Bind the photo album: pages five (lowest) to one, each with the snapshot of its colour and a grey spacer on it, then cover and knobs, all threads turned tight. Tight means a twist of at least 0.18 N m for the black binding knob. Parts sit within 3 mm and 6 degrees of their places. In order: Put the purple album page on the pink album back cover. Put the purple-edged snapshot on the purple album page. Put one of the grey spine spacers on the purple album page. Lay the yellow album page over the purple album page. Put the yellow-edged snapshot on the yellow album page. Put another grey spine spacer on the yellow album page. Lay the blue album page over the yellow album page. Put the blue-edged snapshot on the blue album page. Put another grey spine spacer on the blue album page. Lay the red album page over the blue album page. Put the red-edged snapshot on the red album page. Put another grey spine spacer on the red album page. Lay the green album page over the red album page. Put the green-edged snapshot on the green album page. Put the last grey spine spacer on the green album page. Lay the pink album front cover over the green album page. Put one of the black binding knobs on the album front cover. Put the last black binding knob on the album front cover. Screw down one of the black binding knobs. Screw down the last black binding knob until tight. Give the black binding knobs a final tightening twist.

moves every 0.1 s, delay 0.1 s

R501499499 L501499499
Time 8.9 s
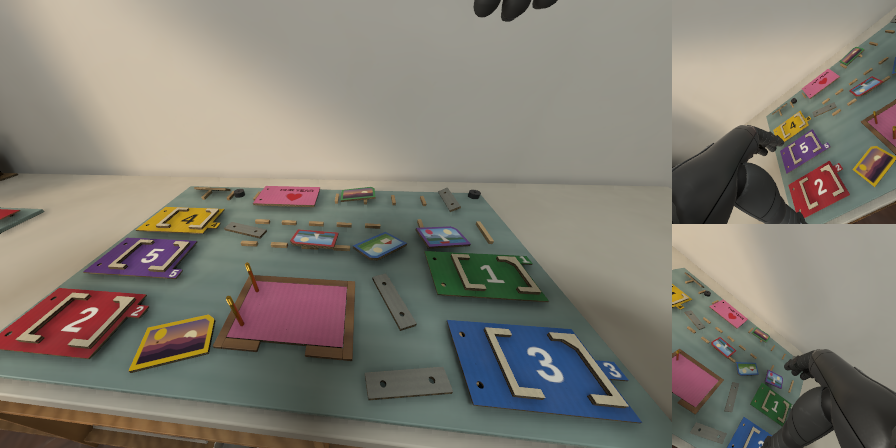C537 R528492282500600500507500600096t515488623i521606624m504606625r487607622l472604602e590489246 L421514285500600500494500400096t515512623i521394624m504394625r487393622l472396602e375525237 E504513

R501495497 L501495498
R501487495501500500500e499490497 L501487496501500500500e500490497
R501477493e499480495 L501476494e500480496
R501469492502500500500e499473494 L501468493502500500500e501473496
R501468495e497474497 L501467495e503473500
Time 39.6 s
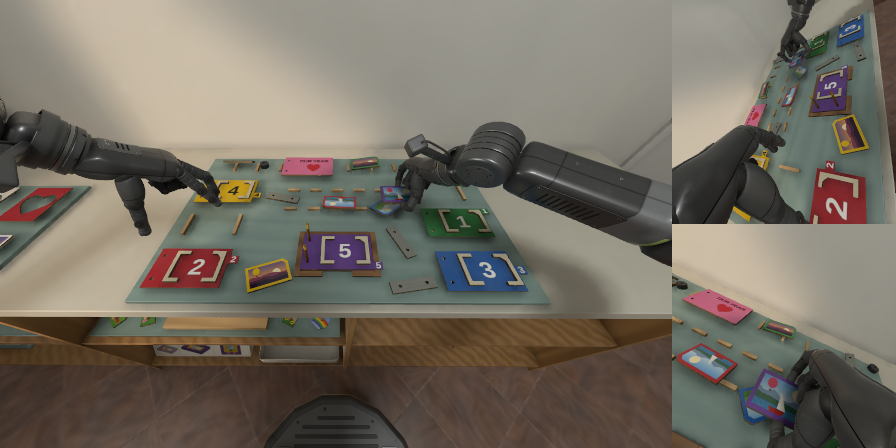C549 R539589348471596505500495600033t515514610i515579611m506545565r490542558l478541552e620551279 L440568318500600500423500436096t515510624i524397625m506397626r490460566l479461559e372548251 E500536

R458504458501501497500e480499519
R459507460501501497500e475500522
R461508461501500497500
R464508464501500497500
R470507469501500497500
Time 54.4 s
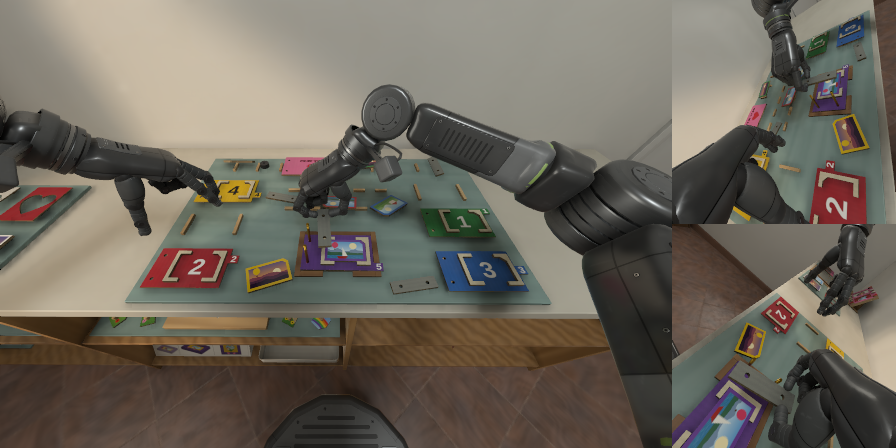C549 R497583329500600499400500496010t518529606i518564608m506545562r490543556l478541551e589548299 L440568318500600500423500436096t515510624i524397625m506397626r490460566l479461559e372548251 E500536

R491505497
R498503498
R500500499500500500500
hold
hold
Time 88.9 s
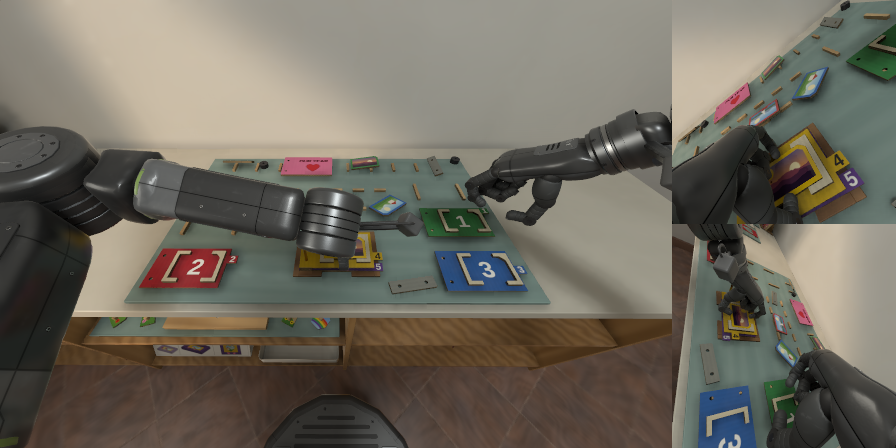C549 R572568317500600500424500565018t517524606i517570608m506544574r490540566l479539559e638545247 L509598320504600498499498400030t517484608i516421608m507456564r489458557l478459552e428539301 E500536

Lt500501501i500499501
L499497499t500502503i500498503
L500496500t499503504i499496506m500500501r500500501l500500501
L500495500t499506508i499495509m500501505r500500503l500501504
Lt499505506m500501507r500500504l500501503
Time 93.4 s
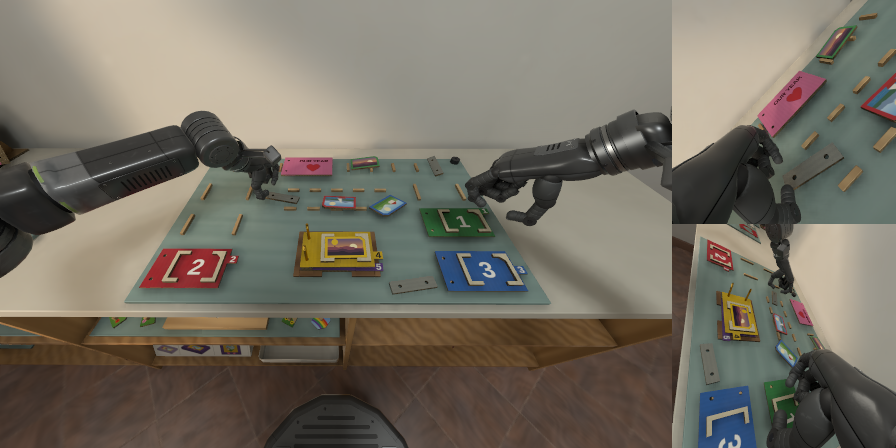C549 R572568317500600500424500565018t517524606i517570608m506544574r490540566l479539559e638545247 L462598367500600500475500403016t517475607i517431608m506457574r490460566l478461560e399547287 E500536

L499512499
hold
L500501499
hold
Lt501495500i501505500
hold
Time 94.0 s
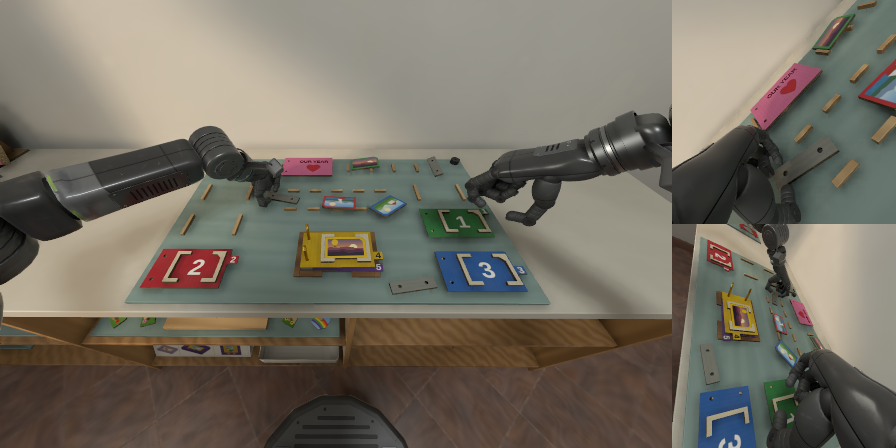C549 R572568317500600500424500565018t517524606i517570608m506544574r490540566l479539559e638546247 L461603367500600500475500403016t517475607i517431608m506457574r490460566l478461560e399549287 E500536

Li501505500
Li500505500
Lt500501499i500502499
Lt500499498i501504498m500500497r500500497l501500498
Lt500497498
Lm500500497r500500497l501500497
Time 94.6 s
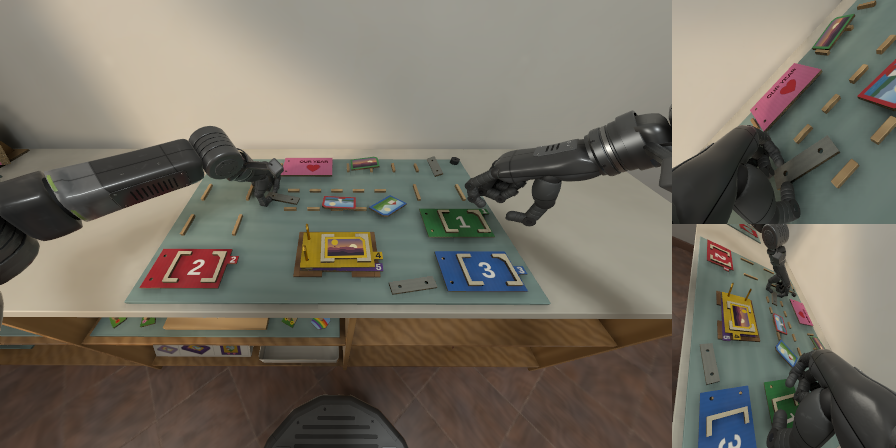C549 R572568317500600500424500565018t517524606i517570608m506544574r490540566l479539559e638546247 L462604367500600500475500403010t518472606i518436607m506457572r490460565l479461559e399549287 E500536

Lt500495498i500506498m500500497r500500497
Lm500500497r500500497l501500498
Li501506498m500500497r500500497l501500498
Lt500495498m500500497r500500497l500500498
hold
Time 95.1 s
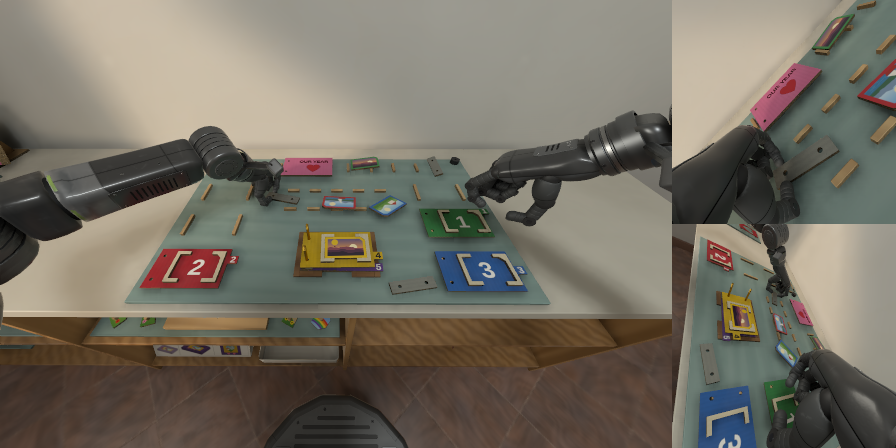C549 R572568317500600500424500565018t517524606i517570608m506544574r490540566l479539559e638546247 L462603367500600500475500403010t518471606i518436608m506456568r490460560l479461555e399549287 E500536

Lm500500497r500499497l500500498
L499495499
L499491499
L500486499m500499498r499499499l500499499
L501484498500502500500
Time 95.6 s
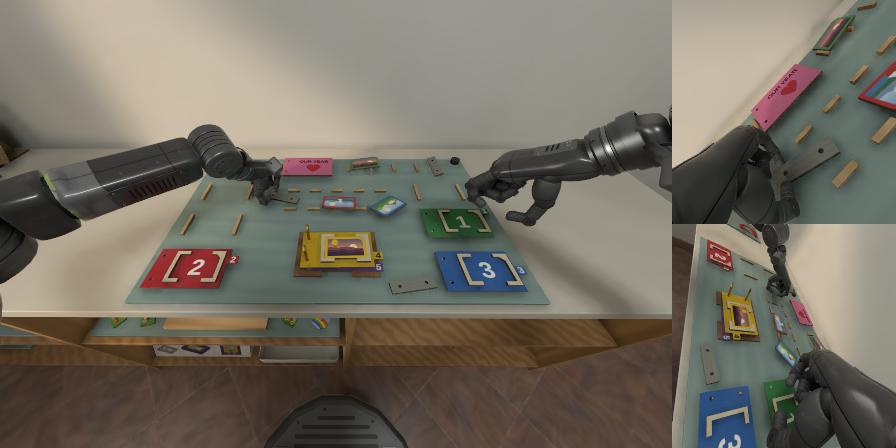C549 R572568317500600500424500565018t517524606i517570608m506544574r490540566l479539559e638546247 L461602367500600500475500403009t518471606i518436608m506456564r490459557l479461552e399548287 E500536

L506481491500508500500
L512478483500517500500r500498499l500499499
L519474473500526500500
L524471467500533500500
L527471463500536500500e496493496
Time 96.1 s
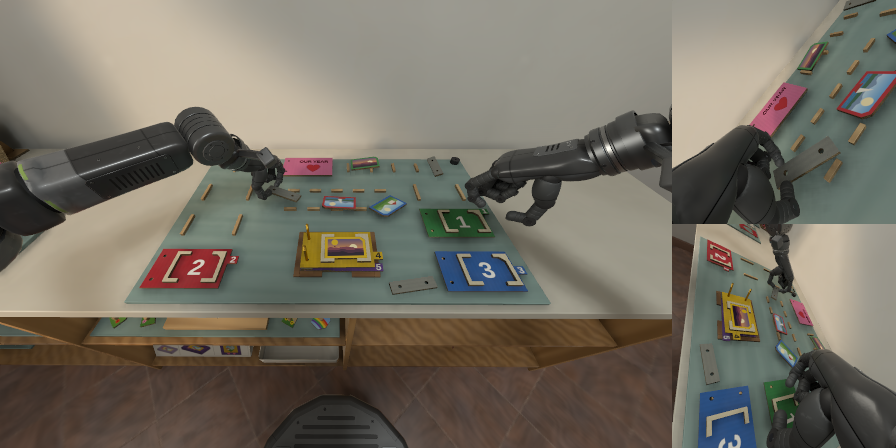C549 R572568317500600500424500565018t517524606i517570608m506544574r490540566l479539559e638546247 L466593361500600500457500410010t518471606i518436608m506455563r490457556l478459551e397546286 E500536

L529474461500538500500e500493499
L528481461500538500500
L528487461500538499500
L528494462499537499500
L527497463499536500500
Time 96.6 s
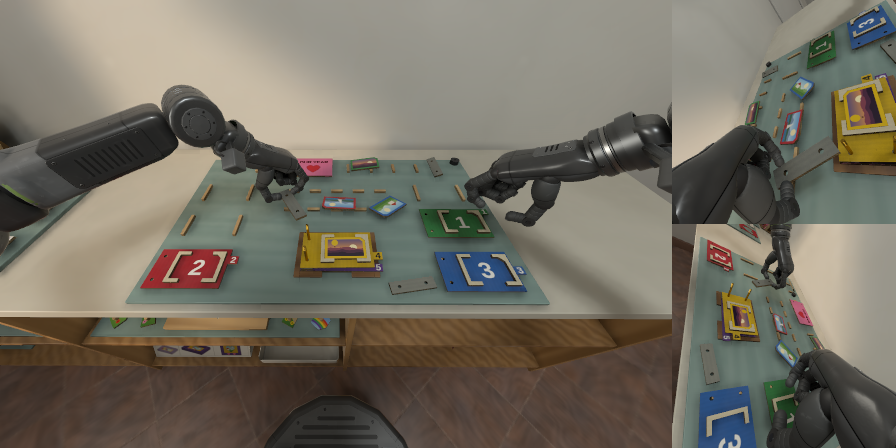C549 R572569318500600500424500565018t517524606i517570608m506544574r490540566l479539559e638546247 L480583342500600501410500456010t518471606i518436608m506455563r490457556l478459551e397545286 E500536

L524499468499532500500
L519500473500526500500
L512503482500517500500e508503506
L506506489500510500500
L501506495
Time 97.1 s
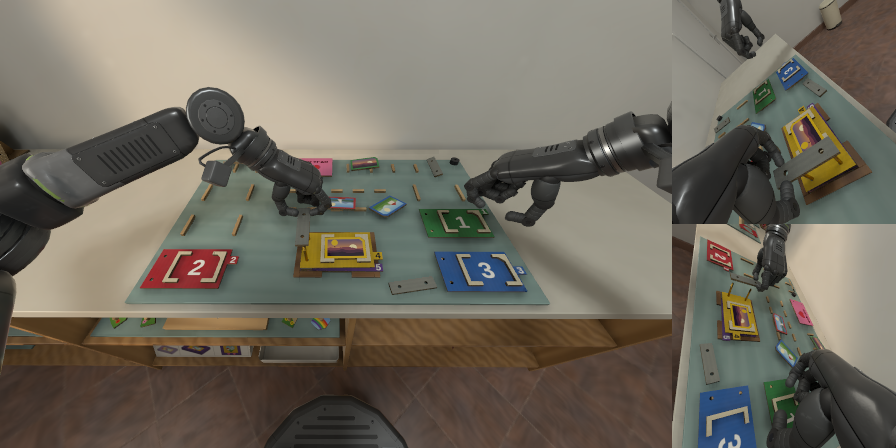C549 R572569318500600500424500565018t517524606i517570608m506544574r490540566l479539559e638546247 L490583329500600501400500499010t518471606i518436608m506455563r490457556l478459551e402547290 E500536

L500503498
hold
hold
hold
L499500499498499500500
L499502499497498500500
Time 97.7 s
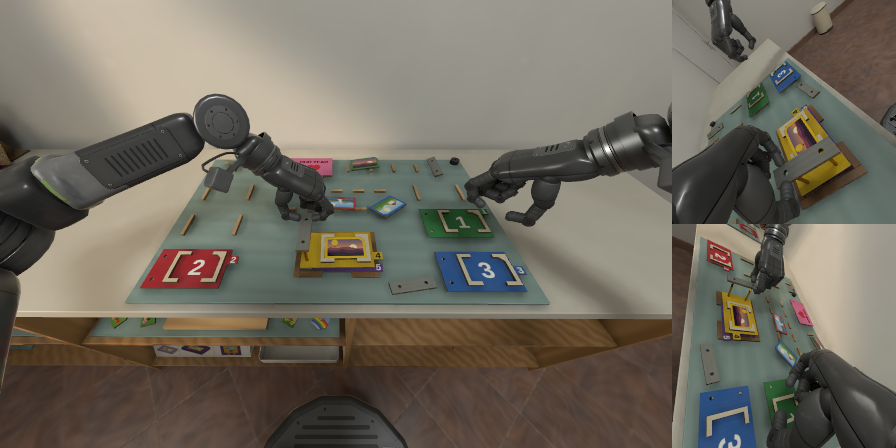C549 R572569318500600500424500565018t517524606i517570608m506544574r490540566l479539559e638546247 L490585329500600500400500500010t518471606i518436608m506455563r490457556l478459551e402548290 E500536

L499503499497498500500
L499504500
L499503500499499500500
L499503499
L499502499
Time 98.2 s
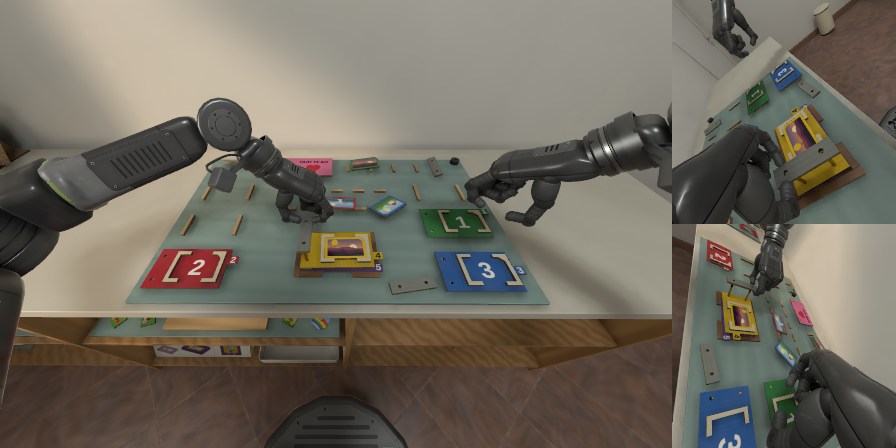C549 R572569318500600500424500565018t517524606i517570608m506544574r490540566l479539559e638546247 L490586329500600496400499498010t518471606i518436608m506455563r490457556l478459551e403549290 E500536

L499503499
L499503499
L499504499
hold
hold
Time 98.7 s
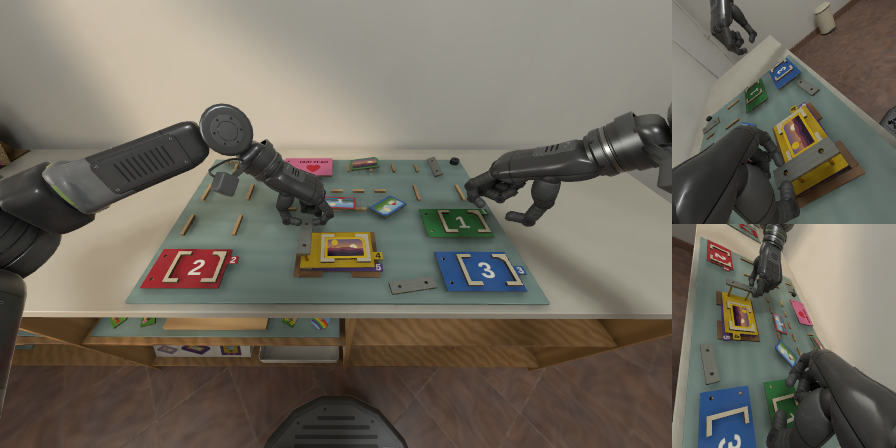C549 R572569318500600500424500565018t517524606i517570608m506544574r490540566l479539559e638546247 L490588329499600496400499498010t518471606i518436608m506455563r490457556l478459551e402550290 E500536

hold
L500504499
L500509499
L499515499
L499516500
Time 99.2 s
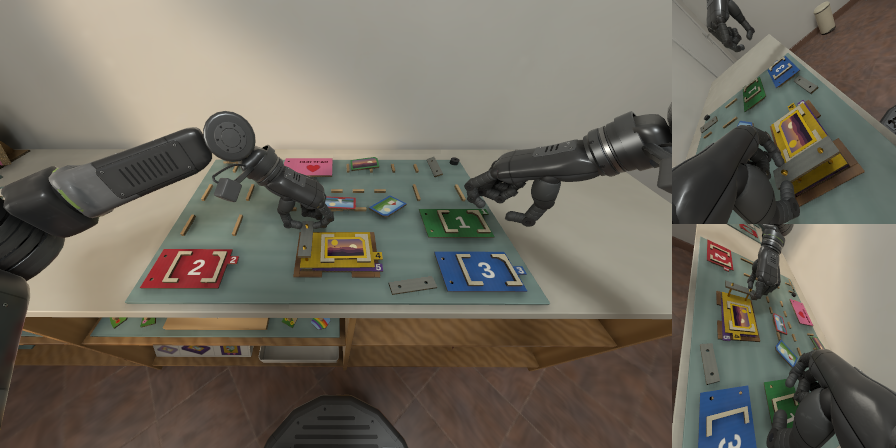C549 R572569318500600500424500565018t517524606i517570608m506544574r490540566l479539559e638546247 L490591329500600496400499498010t518471606i518436608m506455563r490457556l478459551e402551290 E500536

L499516499
L499516499500500500500
L499514499t501497500l500499500
L499510499t500498500i500502499e499502500
L499504499t500502501i500497501l501500500
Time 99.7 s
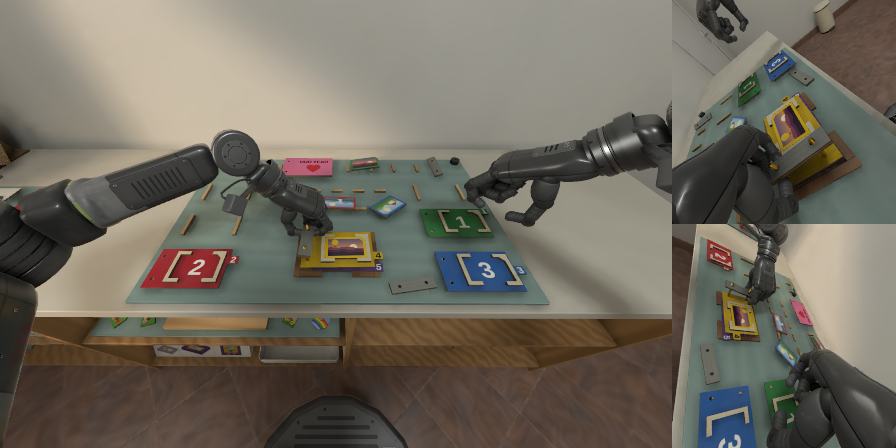C549 R572569318500600500424500565018t517524606i517570608m506544574r490540566l479539559e638546247 L491597329500600496400500498004t518467605i519441606m506455562r490457556l478458551e402555290 E500536

Lt499504500i499495501l500501500
R499498499 Li499495501
Lt500504500i500495501
Lt500504500i500496500
Lt500504500i500496500
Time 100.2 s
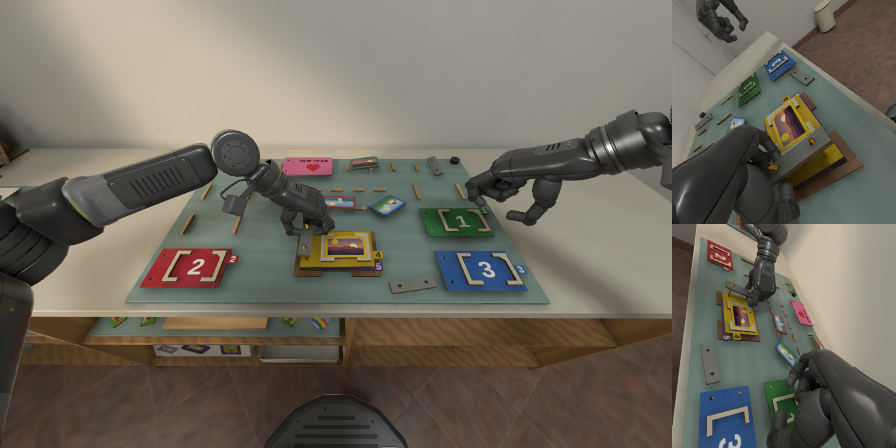C549 R572568317500600500424500565018t517524606i517570608m506544574r490540566l479539559e638546247 L491597329500600497400500498013t517473605i518434607m506455562r490457556l477459551e402554290 E500536

hold
Lm500500502
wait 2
L498498499
L498491499m500500502
L498481499m500500502
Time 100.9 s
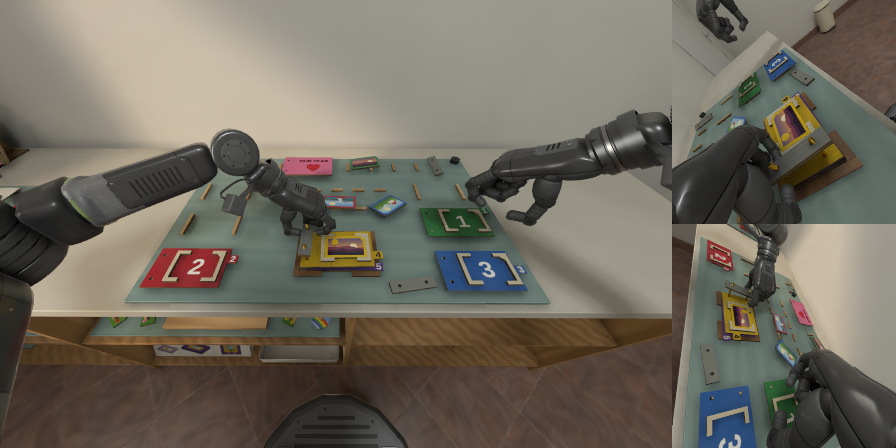C549 R572568317500600500424500565018t517524606i517570608m506544574r490540566l479539559e638545247 L490596329500600497400500498017t517475605i518431607m506455563r490457556l477459551e402553290 E500536

L499471499500500501500t499501501i499500500m500501512r500503510l501502509
L500467498497501504500t500500501m500501508r500502507l501502506
L501469499495502509500t500500501i499500501m500500506r500501505
L502479499493503511500m500500502r500500502l501500502
L502489500493503511500m500500502r500500502e524481512
